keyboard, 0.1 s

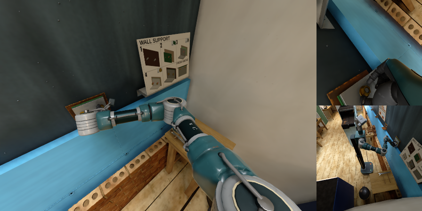R -302 388 438, -59 7 81, 42 88 23, 15, tips 15 25 124, 15 68 125, 7 43 74, -10 40 66, -21 39 59. Base. Head -32 40. Camera 1542, 0 65 76, 100 0 0

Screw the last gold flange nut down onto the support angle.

-
